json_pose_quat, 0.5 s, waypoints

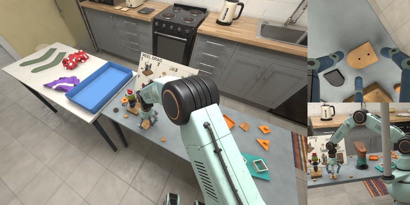R 427 370 796, -1 1 -100, -7 100 1, 76, tips 0 -41 147, 49 28 147, -36 20 146. Base. Camera 45 229 1517, 59 15 -79, 25 -97 0
{"arm": {"position": [0.427, 0.370, 0.796], "rotation": [0.003, 0.036, -0.999, -0.003], "gripper": 0.076, "thumb": [0.000, -0.041, 0.147], "index": [0.049, 0.028, 0.147], "middle": [-0.036, 0.020, 0.146]}, "base": [0.000, 0.000, 0.000]}

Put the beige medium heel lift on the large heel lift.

{"arm": {"position": [0.427, 0.370, 0.772], "rotation": [0.002, 0.036, -0.999, -0.004], "gripper": 0.077, "thumb": [0.000, -0.042, 0.147], "index": [0.048, 0.028, 0.146], "middle": [-0.035, 0.020, 0.146]}}
